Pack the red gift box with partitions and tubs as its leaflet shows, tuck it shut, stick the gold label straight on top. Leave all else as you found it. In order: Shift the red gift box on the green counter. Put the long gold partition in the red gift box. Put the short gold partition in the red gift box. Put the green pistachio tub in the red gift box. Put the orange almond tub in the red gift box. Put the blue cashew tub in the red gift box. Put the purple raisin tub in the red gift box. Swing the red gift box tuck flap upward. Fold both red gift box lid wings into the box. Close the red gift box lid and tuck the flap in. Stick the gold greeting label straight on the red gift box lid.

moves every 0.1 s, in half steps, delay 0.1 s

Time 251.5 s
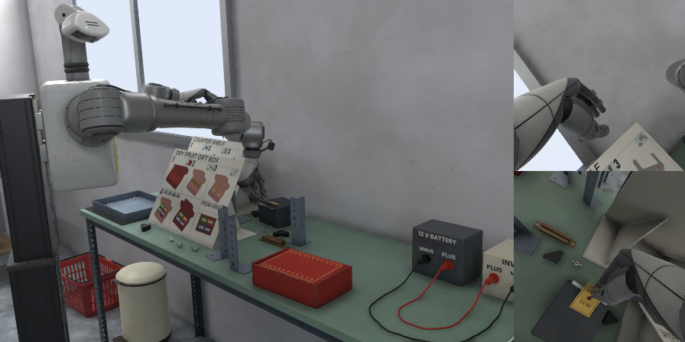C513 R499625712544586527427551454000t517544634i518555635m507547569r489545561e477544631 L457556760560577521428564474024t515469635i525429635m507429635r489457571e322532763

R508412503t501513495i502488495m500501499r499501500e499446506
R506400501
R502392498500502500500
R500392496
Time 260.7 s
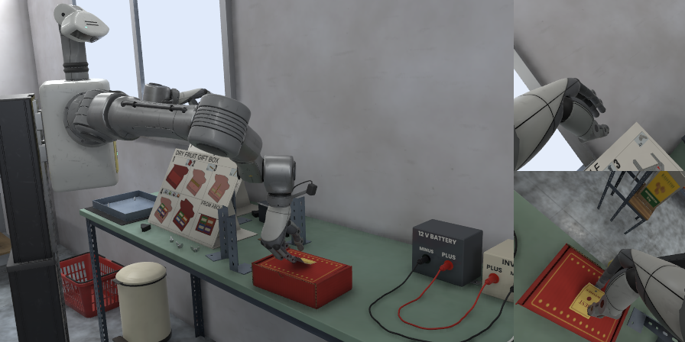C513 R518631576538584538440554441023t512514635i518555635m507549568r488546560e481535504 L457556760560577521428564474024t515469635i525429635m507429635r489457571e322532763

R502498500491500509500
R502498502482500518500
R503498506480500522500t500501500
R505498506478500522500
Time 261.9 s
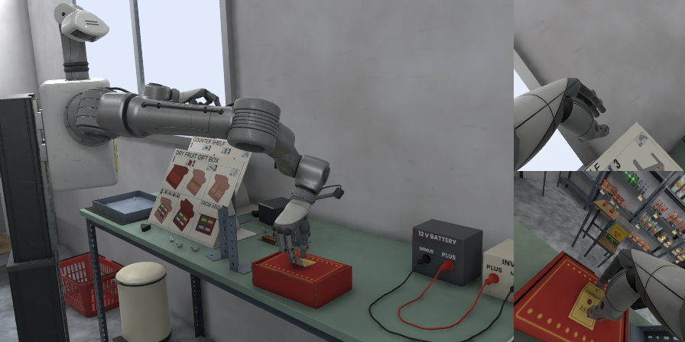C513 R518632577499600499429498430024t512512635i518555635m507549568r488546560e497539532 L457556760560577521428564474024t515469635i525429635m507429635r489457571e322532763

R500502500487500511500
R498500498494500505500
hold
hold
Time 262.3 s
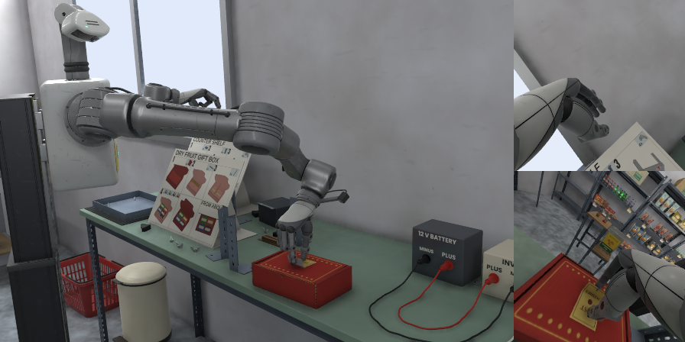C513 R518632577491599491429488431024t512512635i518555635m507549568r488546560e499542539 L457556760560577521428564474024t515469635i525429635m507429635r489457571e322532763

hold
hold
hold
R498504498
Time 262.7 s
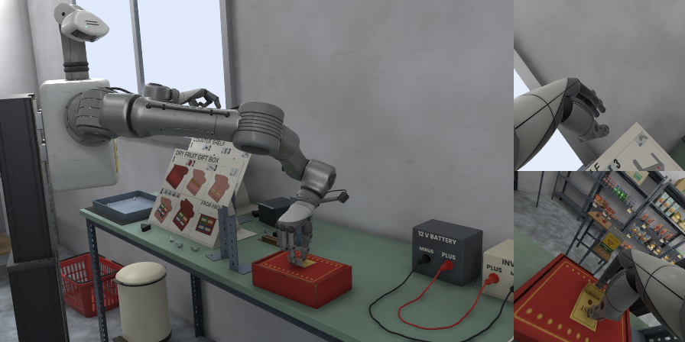C513 R518632577492599491429488431024t512512635i518555635m507549568r488546560e499542540 L457556760560577521428564474024t515469635i525429635m507429635r489457571e322532763

hold
Rt500499500
hold
Rt500497500
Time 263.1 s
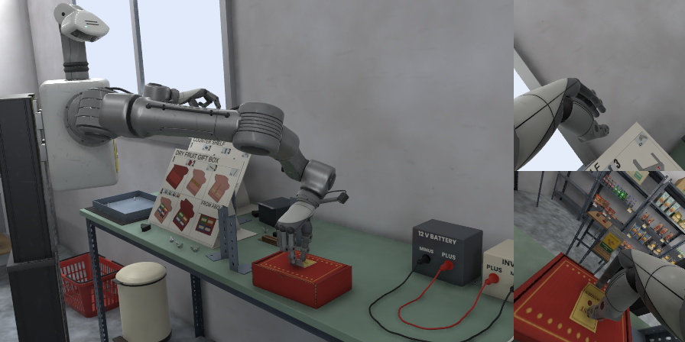C513 R518633577492599491429488431024t512512635i518555635m507549568r488546560e499542540 L457556760560577521428564474024t515469635i525429635m507429635r489457571e322532763

R500502498t499495500
Rt499494499
hold
Rt499494499
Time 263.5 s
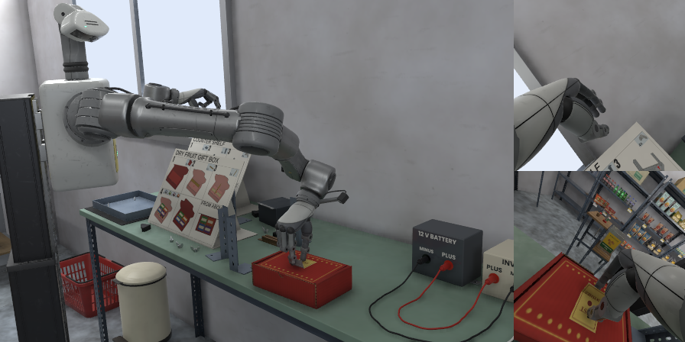C513 R518633577492599491429488431026t512510634i518555635m507549568r488546560e499542540 L457556760560577521428564474024t515469635i525429635m507429635r489457571e322532763

Rt500498500
Rt503520500i498521500m500498513r501497511
Ri498524500
R498502496t503515500i499524500
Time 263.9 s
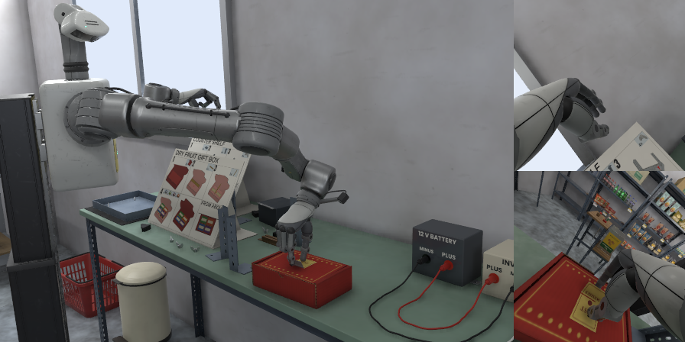C513 R519633577492599491429488431022t513518634i517565636m507547575r489544567e499542540 L457556760560577521428564474024t515469635i525429635m507429635r489457571e322532763

Rt500497500i500516500
Rt498487500i500512500
R498500498t498484500
Rt498486500
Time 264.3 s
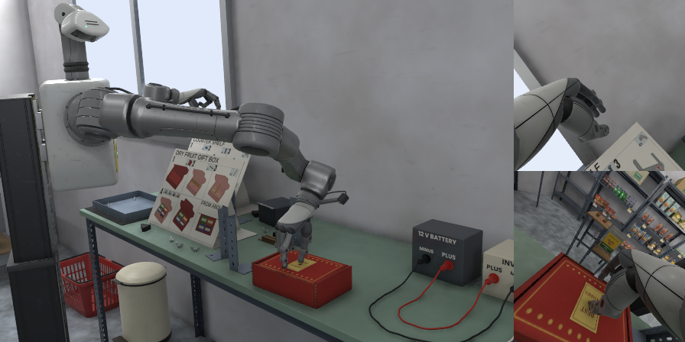C513 R518633577492599491429488431032t514520634i516588636m507547581r489543571e499542540 L457556760560577521428564474024t515469635i525429635m507429635r489457571e322532763

R500504498t498488500
hold
R500504500t499490500
R500502500
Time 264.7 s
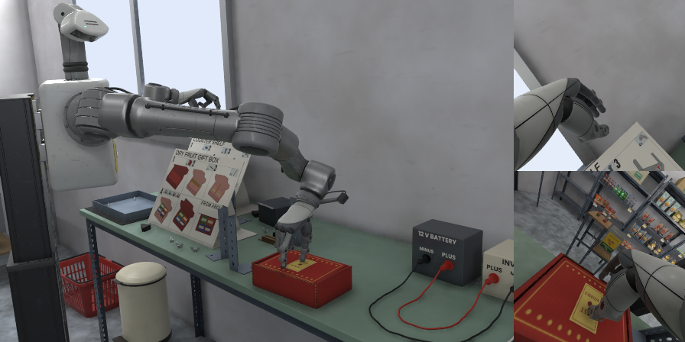C513 R518633576492599491429488431039t513513634i516590636m507547581r489543571e499542539 L457556760560577521428564474024t515469635i525429635m507429635r489457571e322532763

hold
R498504498
hold
R498504496
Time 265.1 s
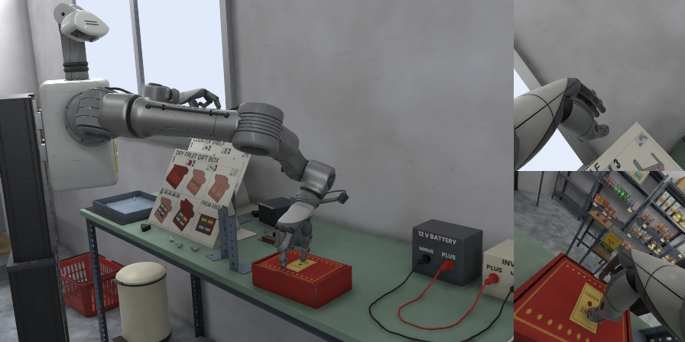C513 R518633576492599491429488431042t512510634i516590636m507547581r489543571e499542539 L457556760560577521428564474024t515469635i525429635m507429635r489457571e322532763

Rt499495500
R498502498t500496500
Rt500497500
Rt500498500
Rt500499500
hold
R498496498500500500500t500500499
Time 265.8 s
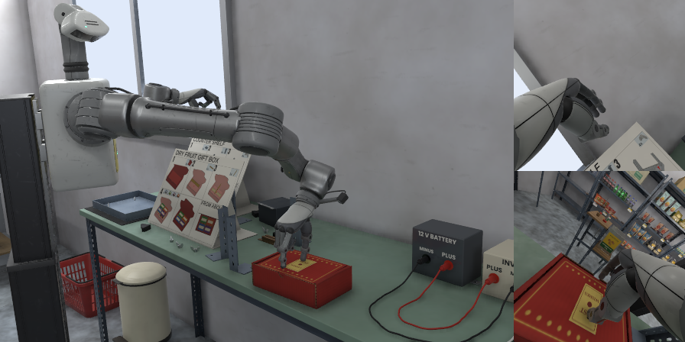C513 R518633576492599491429488431043t512509634i516590636m507547581r489543571e499542539 L457556760560577521428564474024t515469635i525429635m507429635r489457571e322532763

R498492496t500501500
R493492489t500502500
R482496476500500502500t500503501
R481504474t500502500
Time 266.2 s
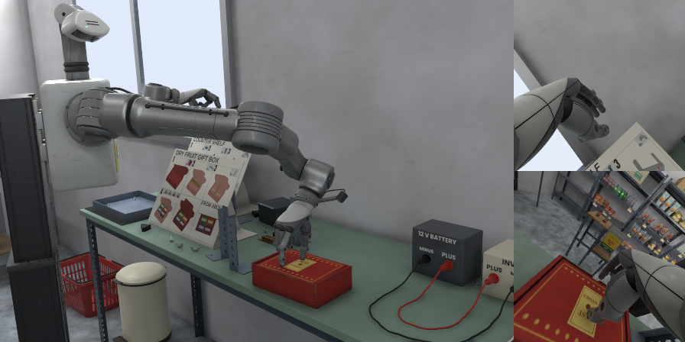C513 R517632575492599491429488431042t512510634i516590636m507547581r489543571e498541538 L457556760560577521428564474024t515469635i525429635m507429635r489457571e322532763

R491512485
R497512494
hold
R498500498
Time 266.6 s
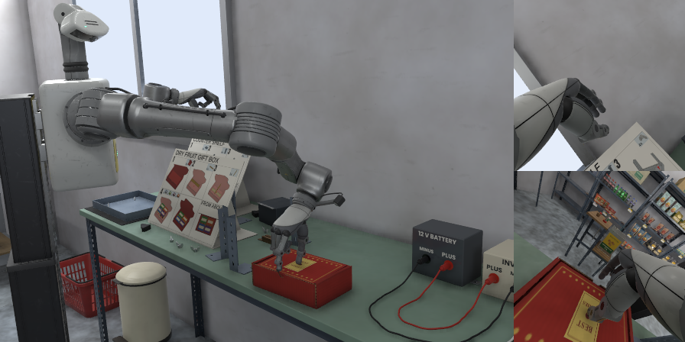C513 R515633572492599492429488430040t512512634i516590636m507547581r489543571e497542535 L457556760560577521428564474024t515469635i525429635m507429635r489457571e322532763

R495492494
R487490487
R476494474
R474502474
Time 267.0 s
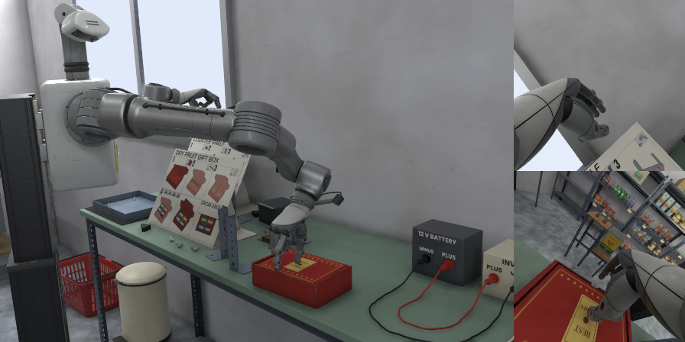C513 R514632571492599491429488431041t512512634i516590636m507547581r489543571e497541533 L457556760560577521427564474024t515469635i525429635m507429635r489457571e322532763

R484510483
R495512494
hold
R500500500
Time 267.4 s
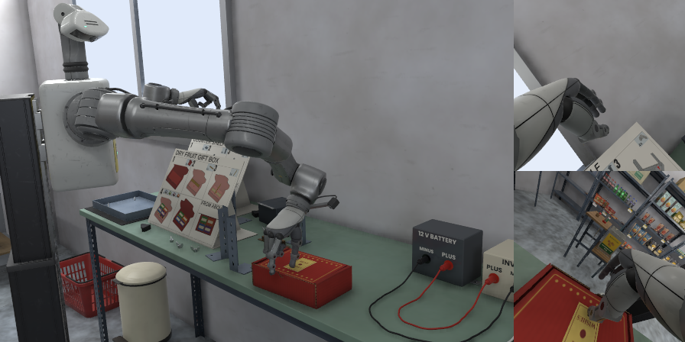C513 R511634568492599492429488431040t512513634i516590636m507547581r489543571e496541530 L457556760560577521428564474024t515469635i525429635m507429635r489457571e322532763

R498492500
R492488505
R483492514
R481502516
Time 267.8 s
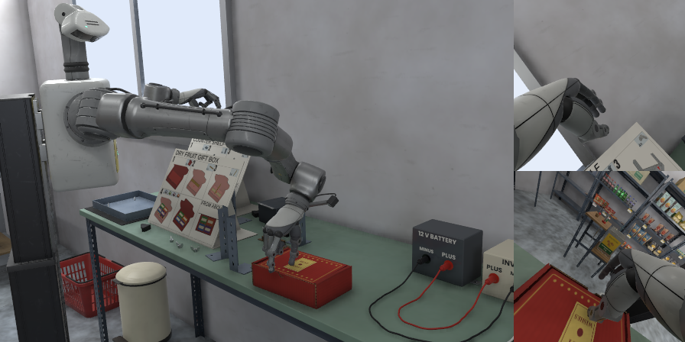C513 R510632569492599491429488431040t512512634i516590636m507547581r489543571e496540530 L457556760560577521427564474024t515469635i525429635m507429635r489457571e322532763

R489510507
R496512500
hold
R500500498
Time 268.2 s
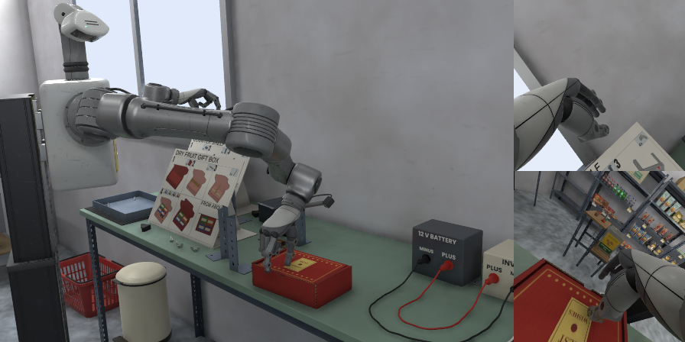C513 R508634571492599491429488431040t512513634i516590636m507547581r489543571e496541531 L457556760560577521428564474024t515469635i525429635m507429635r489457571e322532763

R502492500e505490510
R511488509e508490517
R522492522
R522500524
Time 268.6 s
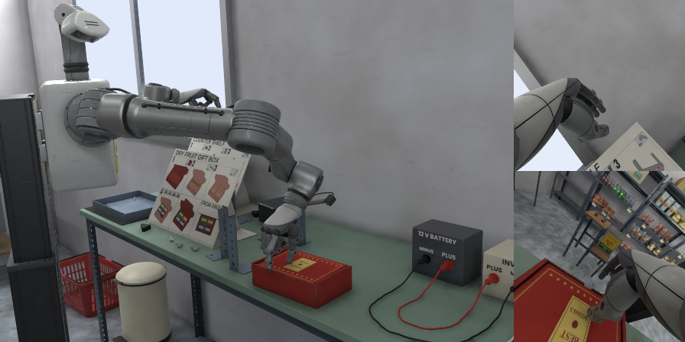C513 R510632573491599491429488431041t512512634i516590636m507547581r489543571e497540532 L457556760560577521428564474024t515469635i525429635m507429635r489457571e322533763

R511510513
R502510500
hold
hold
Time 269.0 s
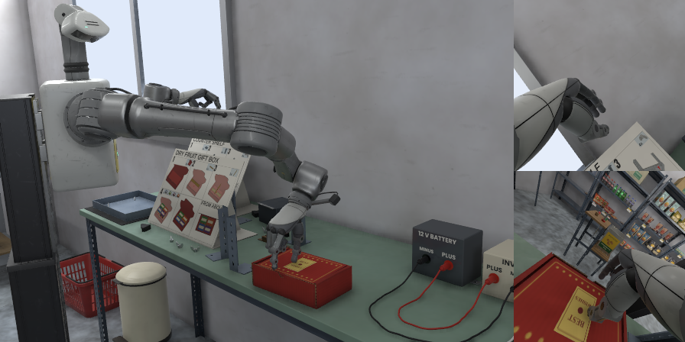C513 R513633576491599492429488431040t512512634i516590636m507547581r489543571e498542536 L457556761560577521428564474024t515469635i525429635m507429635r489457571e322533763

R498504496
hold
R500500498t500500501
R500492500
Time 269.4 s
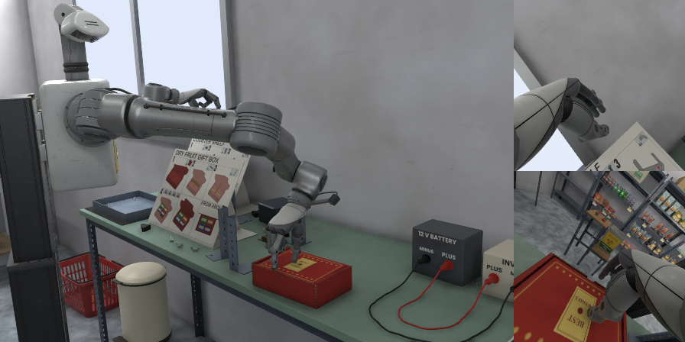C513 R512633575492599492429488431040t512512634i516590636m507547581r489543571e498542536 L457556760560577521428564474024t515469635i525429635m507429635r489457571e322533763

R509488507
R522492520
R522502524
R511510511
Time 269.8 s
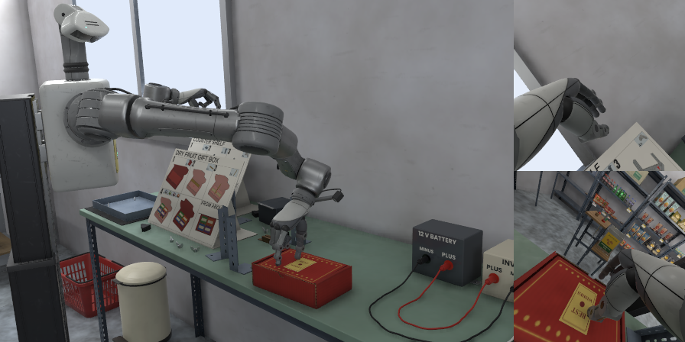C513 R516632579491599491429488431041t512512634i516590636m507547581r489543571e499542538 L457556760560577521428564474024t515469635i525429635m507429635r489457571e322533763

R500510500
R498506496
R499502494
R501494492t500500499
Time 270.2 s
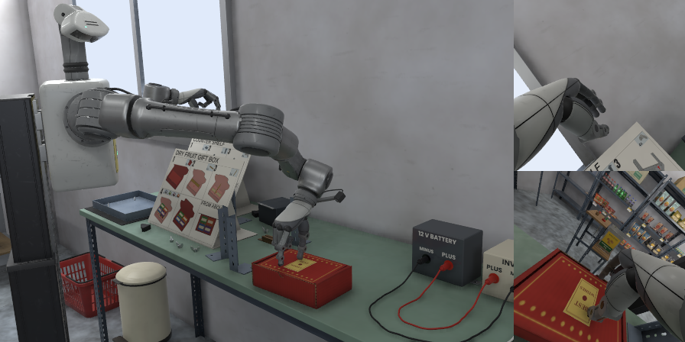C513 R517633580492599492429488431041t512512634i516590636m507547581r489543571e499543541 L457556760560577521428564474024t515469635i525429635m507429635r489457571e322533763

R514490483
R531494467
R531502465
R514510479
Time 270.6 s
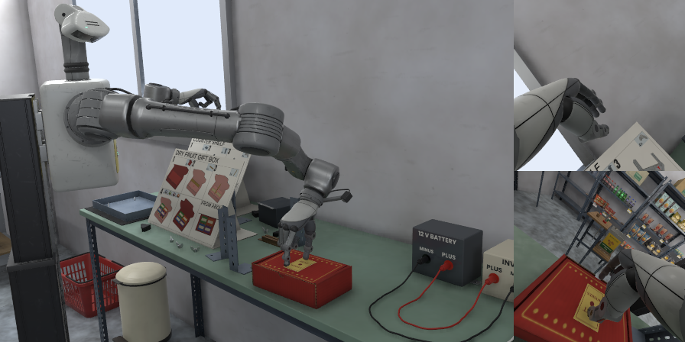C513 R521632575491599491429488431040t512512633i516590636m507547581r489543571e499542539 L457556760560577521428564474024t515469635i525429635m507429635r489457571e322533763

R501510494
hold
R498500498t500500501
R496492496t500499501
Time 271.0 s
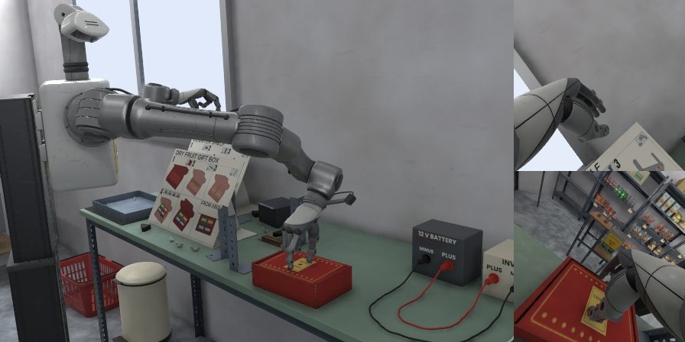C513 R522633574492599492429488431040t512513633i516590636m507547581r489543571e499543539 L457556760560577521428564474024t515469635i525429635m507429635r489457571e322533763

R487490487e499486494
R476494474
R474502474
R485510485
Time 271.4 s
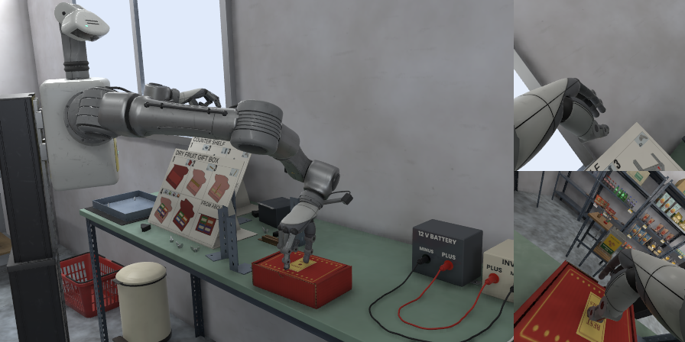C513 R519632570492599491429488431041t512512634i516590636m507547581r489543571e498541536 L457556760560577521428564474024t515469635i525429635m507429635r489457571e322532763

R495510494
R500506498
R498502498
R495494494
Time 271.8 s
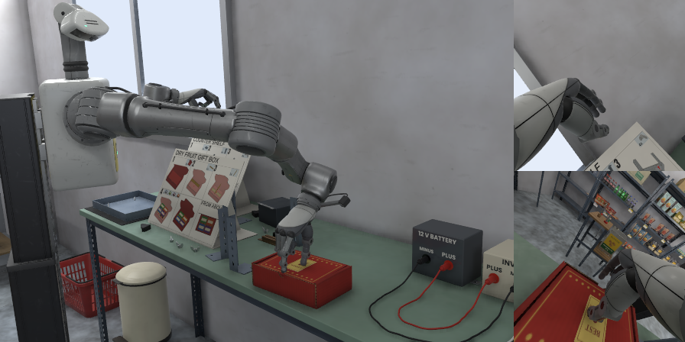C513 R518633570492599492429488431040t512512634i516590636m507547581r489543571e497541534 L457556761560577521428564474024t515469635i525429635m507429635r489457571e322532763

R487490487
R476494474
R474502474
R484510483
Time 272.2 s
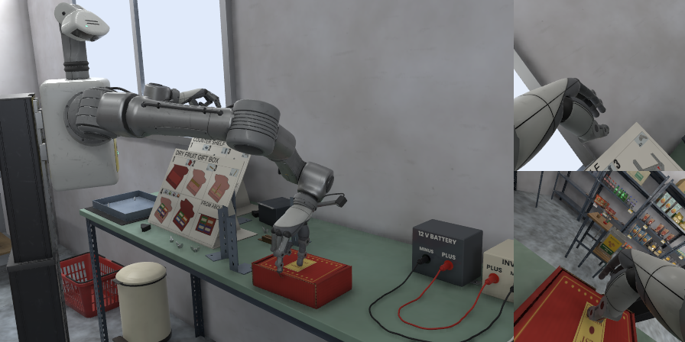C513 R515632566492599491429488431041t512512634i516590636m507547581r489543571e496540531 L457556760560577521428564474024t515469635i525429635m507429635r489457571e322532763

R497512494
hold
hold
hold
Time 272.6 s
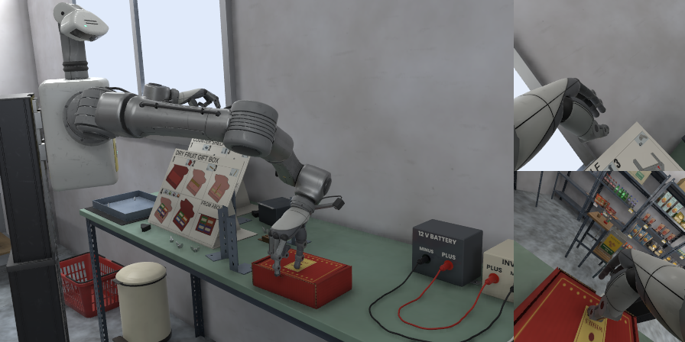C513 R514633566492599492429488430039t512513634i516590636m507547581r489543571e495540529 L457556761560577521428564474024t515469635i525429635m507429635r489457571e322532763

hold
R498492496t499493500i500505500
R498478496t498488500i500508500
R498458496t498488500i500509500
R491442493t499494500
